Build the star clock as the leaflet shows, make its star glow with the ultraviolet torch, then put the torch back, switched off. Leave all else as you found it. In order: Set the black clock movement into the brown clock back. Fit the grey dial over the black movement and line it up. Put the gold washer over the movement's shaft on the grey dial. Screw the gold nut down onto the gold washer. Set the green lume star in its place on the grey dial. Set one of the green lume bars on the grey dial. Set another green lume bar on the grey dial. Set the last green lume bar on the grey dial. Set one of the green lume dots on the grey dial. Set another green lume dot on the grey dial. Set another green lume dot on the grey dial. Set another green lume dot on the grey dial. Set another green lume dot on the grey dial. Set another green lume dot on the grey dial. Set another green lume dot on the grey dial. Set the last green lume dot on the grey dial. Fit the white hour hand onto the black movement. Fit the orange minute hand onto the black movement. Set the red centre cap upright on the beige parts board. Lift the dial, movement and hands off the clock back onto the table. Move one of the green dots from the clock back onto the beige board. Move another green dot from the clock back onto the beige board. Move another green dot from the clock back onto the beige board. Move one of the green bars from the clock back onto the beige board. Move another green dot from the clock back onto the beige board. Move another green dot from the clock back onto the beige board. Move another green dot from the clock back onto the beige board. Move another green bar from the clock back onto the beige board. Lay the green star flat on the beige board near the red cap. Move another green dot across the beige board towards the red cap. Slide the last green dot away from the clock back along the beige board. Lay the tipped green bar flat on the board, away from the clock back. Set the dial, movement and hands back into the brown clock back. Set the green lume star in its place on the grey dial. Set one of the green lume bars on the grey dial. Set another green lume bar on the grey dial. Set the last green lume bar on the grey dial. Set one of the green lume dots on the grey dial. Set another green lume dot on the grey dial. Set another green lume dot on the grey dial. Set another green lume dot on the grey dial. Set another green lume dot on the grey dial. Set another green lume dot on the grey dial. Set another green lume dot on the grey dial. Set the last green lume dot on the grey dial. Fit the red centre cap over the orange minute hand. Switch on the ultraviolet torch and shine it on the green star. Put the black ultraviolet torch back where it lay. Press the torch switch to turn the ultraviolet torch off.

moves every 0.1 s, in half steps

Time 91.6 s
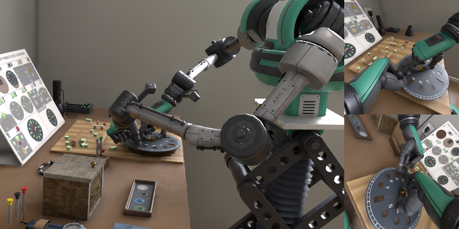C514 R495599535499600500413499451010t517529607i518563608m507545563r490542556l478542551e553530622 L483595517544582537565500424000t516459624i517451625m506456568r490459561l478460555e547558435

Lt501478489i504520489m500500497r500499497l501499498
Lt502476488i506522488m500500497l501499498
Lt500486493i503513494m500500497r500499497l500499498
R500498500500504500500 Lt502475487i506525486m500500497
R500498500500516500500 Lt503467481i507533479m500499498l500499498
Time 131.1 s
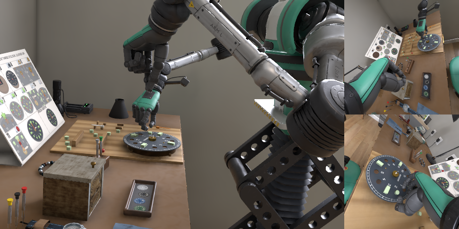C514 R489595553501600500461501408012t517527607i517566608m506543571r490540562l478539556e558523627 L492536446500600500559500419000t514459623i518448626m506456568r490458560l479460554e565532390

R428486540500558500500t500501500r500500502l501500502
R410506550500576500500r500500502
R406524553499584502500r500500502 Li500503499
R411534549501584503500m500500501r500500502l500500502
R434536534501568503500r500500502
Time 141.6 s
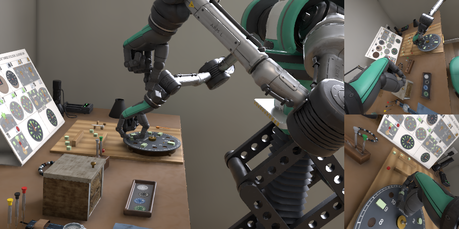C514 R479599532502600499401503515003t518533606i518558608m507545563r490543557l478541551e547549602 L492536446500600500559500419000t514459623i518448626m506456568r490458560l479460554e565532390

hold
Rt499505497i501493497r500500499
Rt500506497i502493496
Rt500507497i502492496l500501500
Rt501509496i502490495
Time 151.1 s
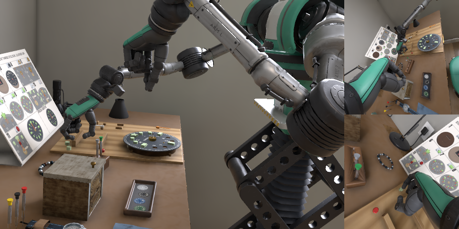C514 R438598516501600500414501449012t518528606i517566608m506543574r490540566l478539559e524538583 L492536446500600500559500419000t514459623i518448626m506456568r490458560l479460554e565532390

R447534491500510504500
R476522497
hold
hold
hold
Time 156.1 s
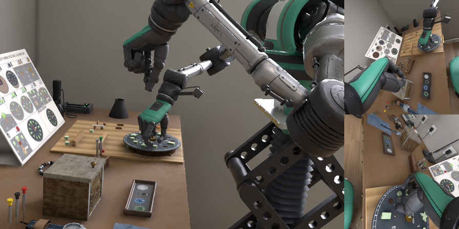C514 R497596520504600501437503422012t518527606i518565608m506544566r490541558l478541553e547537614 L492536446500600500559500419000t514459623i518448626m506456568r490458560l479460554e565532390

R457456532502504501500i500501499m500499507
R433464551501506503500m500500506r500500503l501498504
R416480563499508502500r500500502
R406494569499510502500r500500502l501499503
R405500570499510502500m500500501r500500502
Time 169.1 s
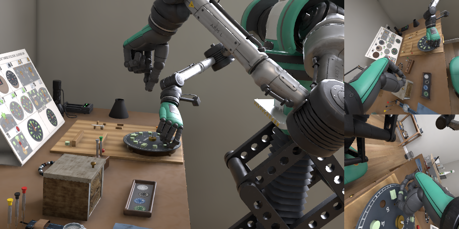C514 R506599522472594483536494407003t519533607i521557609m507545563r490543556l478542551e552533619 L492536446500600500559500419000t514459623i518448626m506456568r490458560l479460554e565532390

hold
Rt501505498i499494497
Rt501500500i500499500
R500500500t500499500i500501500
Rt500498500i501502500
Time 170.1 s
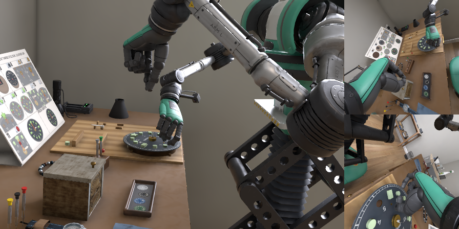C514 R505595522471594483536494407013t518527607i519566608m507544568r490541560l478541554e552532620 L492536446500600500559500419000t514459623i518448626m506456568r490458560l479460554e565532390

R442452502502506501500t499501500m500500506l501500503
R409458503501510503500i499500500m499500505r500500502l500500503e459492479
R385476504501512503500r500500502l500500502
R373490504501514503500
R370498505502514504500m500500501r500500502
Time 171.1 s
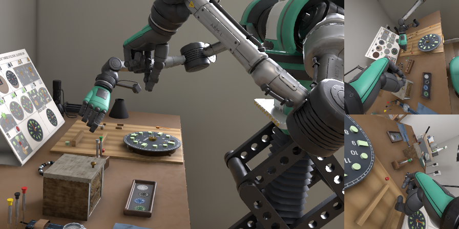C514 R444592524465594493514498401012t518528607i518567608m506543574r490541566l478539559e526534594 L492536446500600500559500419000t514459623i518448626m506456568r490458560l479460554e565532390

R395538503504512505500
R418542503502510504500
R445544501501510506500
R470534503
R489518503
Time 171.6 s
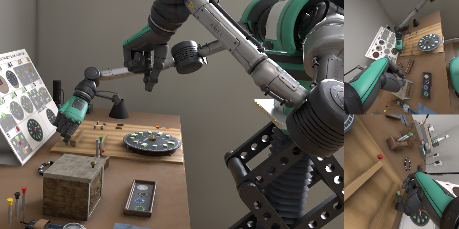C514 R428602525463593497507499400012t518528607i518567608m506543574r490540566l478539560e518532572 L492536446500600500559500419000t514459623i518448626m506456568r490458560l479460554e565532390

hold
hold
hold
R503504502
R508506503
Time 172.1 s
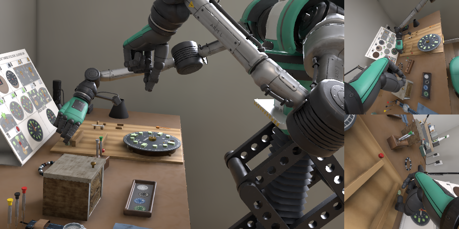C514 R429602525462593497507500400012t518528607i518567608m506543574r490540566l478539560e518533572 L492536446500600500559500419000t514459623i518448626m506456568r490458560l479460554e565532390

R508508503
R504508500
R500506500
R498504499
hold
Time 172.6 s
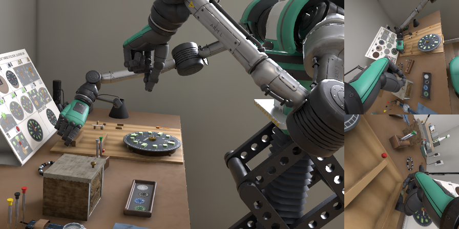C514 R429604525462593497507500400012t518528607i518567608m506543574r490540566l478539560e519534572 L492536446500600500559500419000t514459623i518448626m506456568r490458560l479460554e565532390

hold
hold
R502500501t500503500i500497500
R502502501t500505500i500495500
Ri500495500
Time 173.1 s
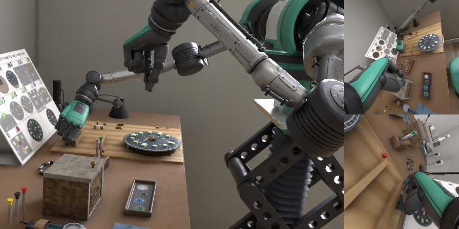C514 R430605525462593497507500400007t518531607i518563608m506543574r490540566l478539560e519534572 L492536446500600500559500419000t514459623i518448626m506456568r490458560l479460554e565532390

Ri500495500
Ri501494500
R500498500t500501500i501494500
R500494500t500502500i501494500
R500486500t500499499i500499499
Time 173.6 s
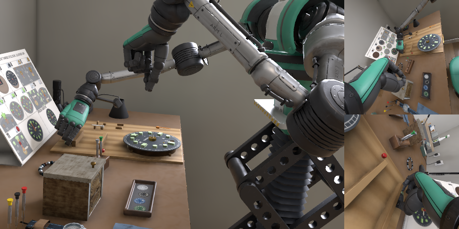C514 R429604525462593497507500400002t518533607i519557609m506543574r490540566l478539560e519534572 L492536446500600500559500419000t514459623i518448626m506456568r490458560l479460554e565532390

R508458503500492500500t500503498i500496497m500500499r500500499l501500499
R521432504500484500500t501507496i501493495m500500497r500500497l501500497
R546416510500474500500t501510495i501492495e512482576
R573420515501464498500m500500497r500500497e522482586
R594432518501458498500t501511494i502490494m500500497r500500497l501501497e532488585
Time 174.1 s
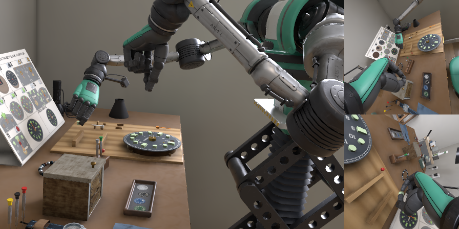C514 R441586527463592490528500404002t518533607i518557608m506543571r490540562l479539557e521531588 L492536446500600500559500419000t514459623i518448626m506456568r490458560l479460554e565532390

R606450519501458498500i502490495m500500497e539496578
R613466518498458499500m500500497r500500497e544496574
R617478520499458497500m500500497r500501497l500500498
R619490520499458497500
R619496520499458497500i502489494m500500497r500501497l500500498
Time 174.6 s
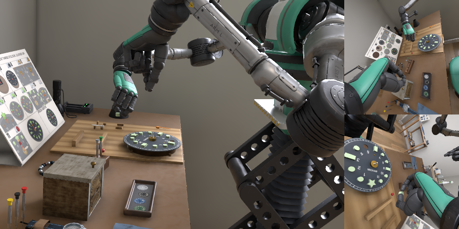C514 R470579531469592477560501420002t518533607i518557609m506543566r490541558l479540553e533530607 L492536446500600500559500419000t514459623i518448626m506456568r490458560l479460554e565532390

R619506520501458498500
R617514520501458498500
R615526519499456497500t500510495m500501498r500501499l500501499e542494535
R612536517499456497500e538494530
R604552517501458498500
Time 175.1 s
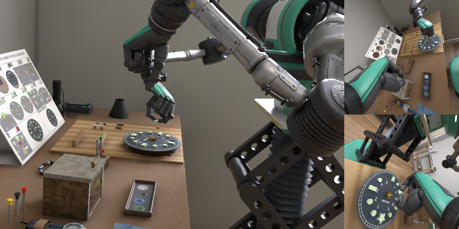C514 R500585536480592468586501448003t518533607i518557609m506544563r490542556l478541551e544528617 L492536446500600500559500419000t514459623i518448626m506456568r490458560l479460554e565532390

R592564515501460498500t500510494m500501499r500502499l500501500
R562562510499468497500
R530552505499476497500
R511532502
hold
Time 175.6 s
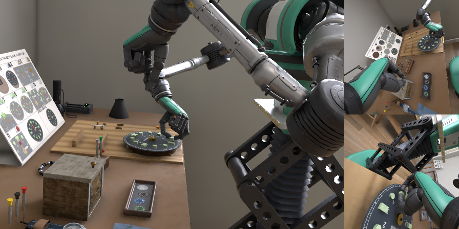C514 R512597538488593464595500468003t518533607i518557609m506545562r490543556l478542551e548532618 L492536446500600500559500419000t514459623i518448626m506456568r490458560l479460554e565532390

hold
hold
R502500501502500501500
R503500502
R503502502
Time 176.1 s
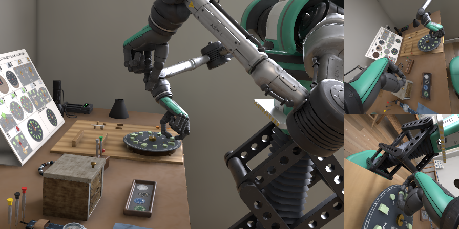C514 R512597538488593465595500468003t518533607i518557609m506545562r490543556l478542551e548532618 L492536446500600500559500419000t514459623i518448626m506456568r490458560l479460554e565532390

hold
R500502500
R500502500
R500504500
R500504500
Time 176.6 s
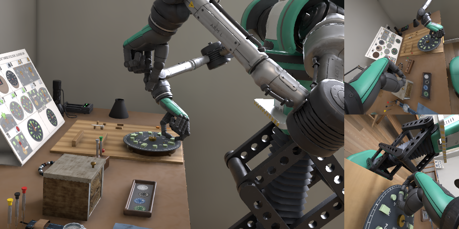C514 R512598538488593465595500468003t518533607i518557609m506545562r490543556l478542551e548532618 L492536446500600500559500419000t514459623i518448626m506456568r490458560l479460554e565532390

R500506500
hold
R500504500
hold
hold
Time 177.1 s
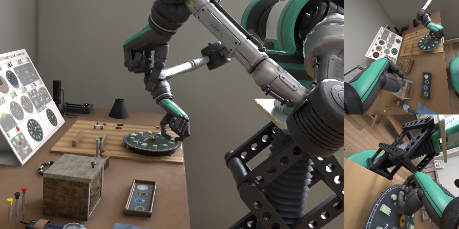C514 R512599538488593465595500468003t518533607i518557609m506545562r490543556l478542551e548532617 L492536446500600500559500419000t514459623i518448626m506456568r490458560l479460554e565532390

hold
Rt500505497i501494497
R500502500t500499500i500499500
Ri500501500
R500500500t500498500i500502500
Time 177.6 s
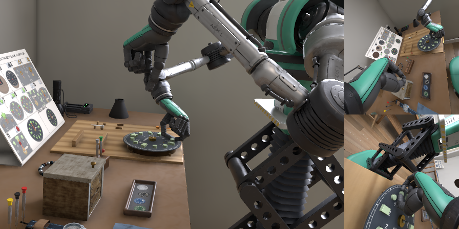C514 R512599538488593465595500468004t518532607i518557608m506545562r490543556l478542551e548533617 L492536446500600500559500419000t514459623i518448626m506456568r490458560l479460554e565532390

R500498500t500497500i499503500
R502492501t500497500i499504500
R502484501t500494501i499509500m500499504r500498504l501498502
R496478502502502501500t499498500i499507500m500498507r500499503l501498503
R477466511503514499500m500499508r500498507l501498505
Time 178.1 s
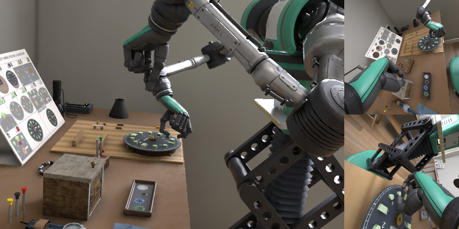C514 R512595539487593466594501466013t517527607i517566608m506544568r490542559l479540553e548531618 L492536446500600500559500419000t514459623i518448626m506456568r490458560l479460554e565532390

R452456524507528497500t500501499m500500507r500499504l500499504
R424462540509548494500m500500505r499500504
R404478549512564491500r500500502l500500502
R395492552513572487500r500500502e488486500
R390500552511574486500r500500502l501500502e481490493
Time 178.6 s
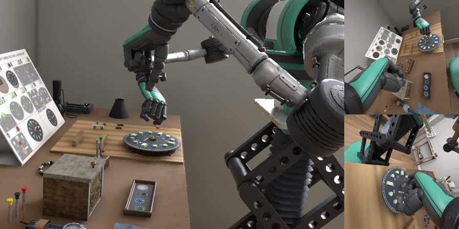C514 R489589551482597484566500425013t518527607i517567608m506543574r490541564l478539558e547527620 L492536446500600500559500419000t514459623i518448626m506456568r490458560l479460554e565532390

R389508554508574486500r500500502
R391512555508576486500r500499501
R393516556507576485500r500499501l500500501
R394522554505574484500
R394530554502574482500
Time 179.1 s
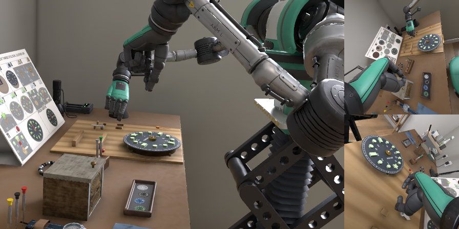C514 R461593565492600499505500400013t518527607i517567608m506543574r490540566l479539560e539528614 L492536446500600500559500419000t514459623i518448626m506456568r490458560l479460554e565532390

R400536551501572484500
R425540538500558488500
R456538522500540493500
R480522509499522497500
R493508503
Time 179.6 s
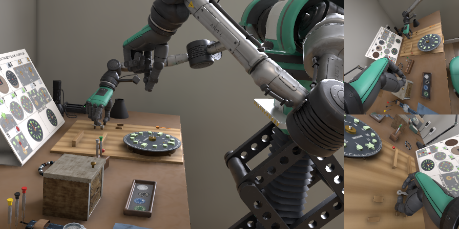C514 R448601572501600499466500406013t518527607i517567608m506543574r490540566l479539560e532531604 L492536446500600500559500419000t514459623i518448626m506456568r490458560l479460554e565532390

hold
hold
R504504498t500503500i501496500
R507508497t500505500i501494500
R507508497e501498506
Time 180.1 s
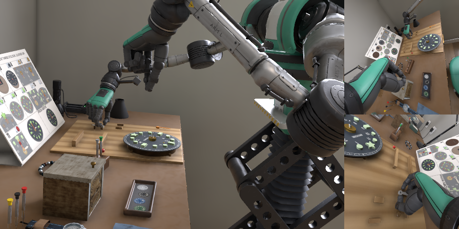C514 R448602572500600500466500406007t518531607i518563609m506543574r490540566l479539560e532532604 L492536446500600500559500419000t514459623i518448626m506456568r490458560l479460554e565532390

R503506499i501494500
Ri501494500
Rt500501500i500494500
R500500500t500503499i500494499
Rt500501500i500499499
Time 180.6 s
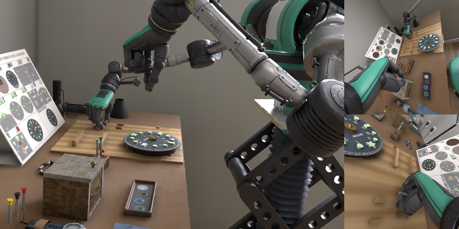C514 R449603572500600500466500406002t517533607i518556609m506543574r490540566l479539560e532531605 L492536446500600500559500419000t514459623i518448626m506456568r490458560l479460554e565532390

R500496500t501502498i501496497r500500499l500500499
R504490498500504500500t501505497i502494496m500500497r500500497l501500497
R517468487500520500500t501507495i502492495
R536452475500538500500t500507496m500500497r500500497l501501497
R553452464500554500500t500508496i501491495m500500497r500500497l501500497
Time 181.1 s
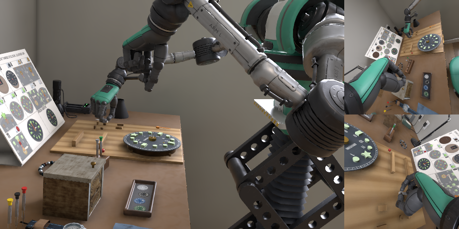C514 R453596569500600501449501414002t518533607i520556608m506543571r490540563l479539556e538529613 L492536446500600500559500419000t514459623i518448626m506456568r490458560l479460554e565532390

R559466459500562500500m500500497
R559474454498564499500m500500497r500500497l500500498e553478544
R557476453497564498500e550502526
R560480452497566498500i500491495m500500497r500501497l500500498e546528510
R559482454498568499500e540548496
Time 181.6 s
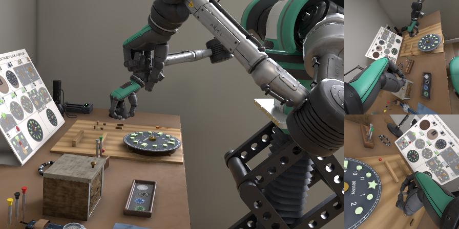C514 R469590557501600500410500456002t518533607i519556608m506544566r490541559l479539553e552527623 L492536446500600500559500419000t514459623i518448626m506456568r490458560l479460554e565532390

R567484449500578500500m500500497r500501498l500501498e529562480
R579486441501592498500e511576460
R588490434500602500500m500501498r499501499
R592498430500608500500
R582506436501600498500m500501499r499501499l500501499
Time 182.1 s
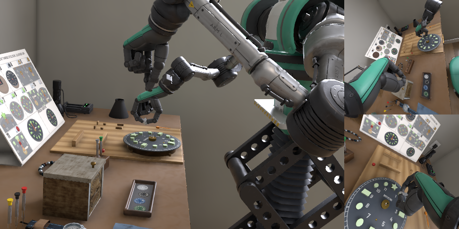C514 R490587541499600498408500538002t518533607i518556609m506544563r490542557l478540552e555547610 L492536446500600500559500419000t514459623i518448626m506456568r490458560l479460554e565532390

R560520452502578497500
R536524473504548498500
R516518489504522498500
hold
hold
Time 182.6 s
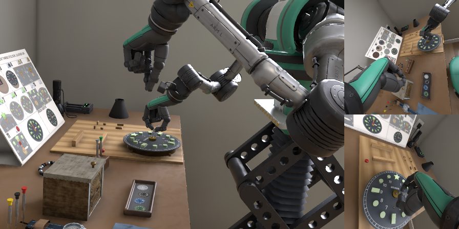C514 R496591536499600500423499564002t518533607i518556609m506545563r490542556l478541551e555558595 L492536446500600500559500419000t514459623i518448626m506456568r490458560l479460554e565532390

hold
R494500499487506502500e505498508
R489500498477510502500
R493500500480508502500
hold
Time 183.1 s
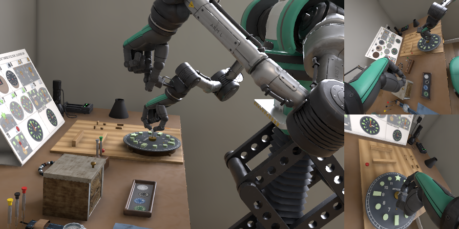C514 R495591536498599488426506567002t518533607i518556609m506545563r490542556l478541551e556558597 L492536446500600500559500419000t514459623i518448626m506456568r490458560l479460554e565532390

R500502500
R500506500
R500510500
R500512500
R500512500
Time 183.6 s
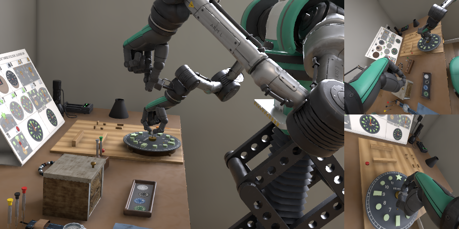C514 R495593536498599489426506567002t518533607i518556609m506545563r490542556l478541551e557558597 L492536446500600500559500419000t514459623i518448626m506456568r490458560l479460554e565532390

R500510500
hold
hold
hold
R503500499503498502500
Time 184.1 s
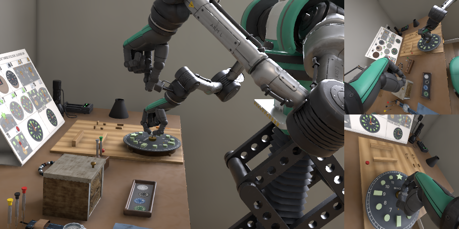C514 R495594536497599489426506567002t518533607i518556609m506545563r490542556l478541551e557558597 L492536446500600500559500419000t514459623i518448626m506456568r490458560l479460554e565532390

R503502499507498504500
R501502498507498504500t500509494r500501499
R500502500
R500504500
R500506500
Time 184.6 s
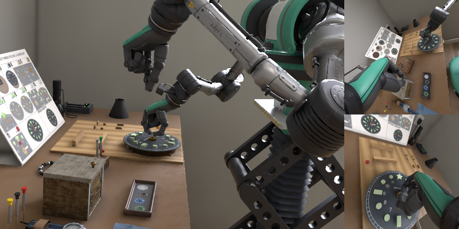C514 R495595536496600492425502566002t518533607i518556609m506545563r490543556l478541551e557558597 L492536446500600500559500419000t514459623i518448626m506456568r490458560l479460554e565532390

R500506500
R500504500
R500504500
hold
hold
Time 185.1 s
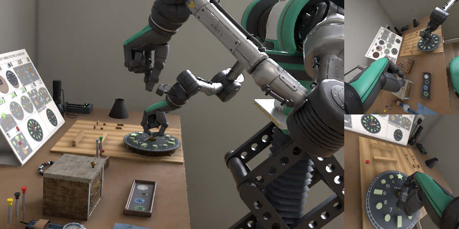C514 R495595536495600492425502566002t518533607i518557609m506545563r490543556l478541551e557558597 L492536446500600500559500419000t514459623i518448626m506456568r490458560l479460554e565532390

R500502500t501513492i503486492m500500501r500500501l500500501
Rt501518488i504482488
Rt501519488i504481488
hold
Rm500500499r500500499
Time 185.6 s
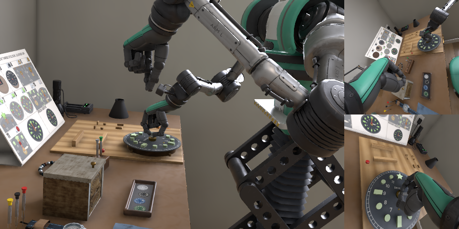C514 R495595536495600492425502567002t518533607i519556609m506545564r490543557l478541551e557558597 L492536446500600500559500419000t514459623i518448626m506456568r490458560l479460554e565532390

R500502500
hold
hold
R500502500500506500500
R503504499500512500500
